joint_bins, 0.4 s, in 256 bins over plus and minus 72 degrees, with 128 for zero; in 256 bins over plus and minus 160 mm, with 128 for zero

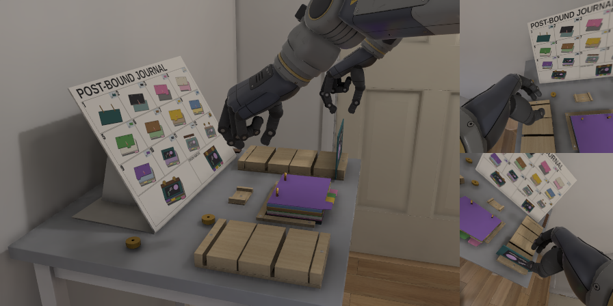R joints 55 84 -97 107 50 -64 61, 515 -204 159, -1 -1 -100, 100 0 -1, 26, tips 15 27 125, 23 67 126, 6 67 126, -10 40 66, -21 39 60. L joints 42 90 -98 85 61 -51 80, 630 160 191, 9 -33 -94, -95 -30 1, 26, tips 15 -26 124, 24 -67 125, 7 -67 126, -10 -41 66, -22 -39 60. Torso joints 600. Base. Camera 445 814 414, 30 -89 -34, -95 -31 -3

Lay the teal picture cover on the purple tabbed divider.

127 124 122 126 122 132 130 67 128 128 128 128 128 128 128 128 128 128 128 128 128 128 128 128 129 129 128 129 127 128 70 128 128 128 128 128 128 128 128 128 128 128 128 128 128 128 125 128 128 128
